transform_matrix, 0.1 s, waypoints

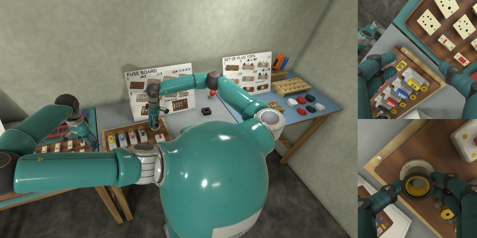R 425 100 67, 1 0 -100, -82 57 -1, 35, tips 0 -27 145, 12 26 146, -12 24 146. L 300 440 171, 1 0 -100, 75 66 1, 61, tips 0 40 145, 12 -39 146, -12 -38 146. Base. Camera -278 267 856, 63 -28 -72, -35 -93 6
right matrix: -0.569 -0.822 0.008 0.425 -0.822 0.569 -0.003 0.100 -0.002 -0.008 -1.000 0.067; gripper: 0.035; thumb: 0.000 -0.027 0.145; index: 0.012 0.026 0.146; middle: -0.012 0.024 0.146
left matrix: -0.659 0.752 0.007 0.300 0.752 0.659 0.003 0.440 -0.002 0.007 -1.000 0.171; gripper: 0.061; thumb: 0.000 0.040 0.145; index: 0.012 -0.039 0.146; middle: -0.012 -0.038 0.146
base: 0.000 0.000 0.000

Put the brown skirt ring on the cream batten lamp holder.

right matrix: -0.883 -0.470 0.005 0.426 -0.470 0.883 -0.006 0.099 -0.002 -0.008 -1.000 0.068; gripper: 0.021; thumb: 0.000 -0.009 0.139; index: 0.012 0.011 0.142; middle: -0.012 0.010 0.142
left matrix: -0.651 0.759 0.007 0.300 0.759 0.651 0.008 0.440 0.001 0.010 -1.000 0.172; gripper: 0.062; thumb: 0.000 0.041 0.145; middle: -0.012 -0.037 0.146
